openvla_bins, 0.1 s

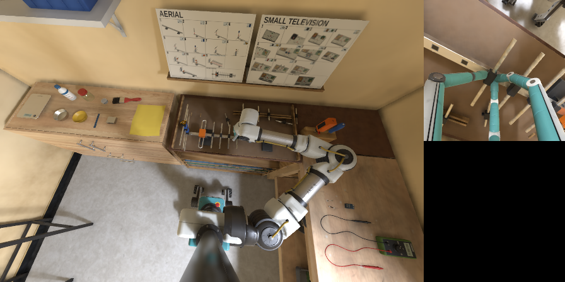R 158 -27 928, -4 26 96, -99 -12 -1, 5, tips 0 -20 196, 2 2 199, -4 2 199. Base. Camera 932, 0 -36 -93

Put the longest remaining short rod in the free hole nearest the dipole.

128 128 128 128 128 128 114 128 128 128 128 128 128 128 128 128 128 128 128
